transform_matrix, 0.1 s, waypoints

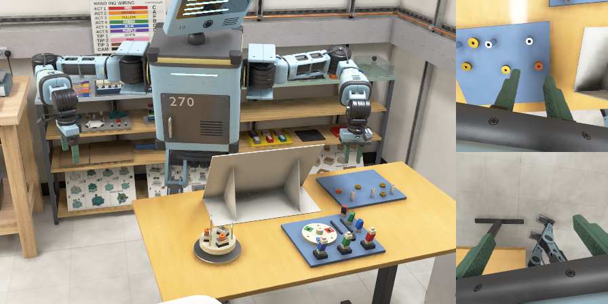R 304 -431 224, 0 -1 -100, -81 -58 1, 110. L 183 605 181, 1 1 -100, 6 -100 -1, 34. Base. Camera 1931 187 1074, -89 -3 -45, -4 100 2
right matrix: 0.583 -0.812 -0.001 0.304 -0.812 -0.583 -0.013 -0.431 0.010 0.008 -1.000 0.224; gripper: 0.110
left matrix: 0.998 0.060 0.008 0.183 0.060 -0.998 0.010 0.605 0.009 -0.010 -1.000 0.181; gripper: 0.034
base: 0.000 0.000 0.000

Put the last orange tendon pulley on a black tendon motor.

right matrix: 0.591 -0.807 0.000 0.304 -0.807 -0.591 -0.016 -0.431 0.013 0.009 -1.000 0.225
left matrix: 0.995 0.103 0.008 0.157 0.103 -0.995 0.010 0.582 0.009 -0.010 -1.000 0.163
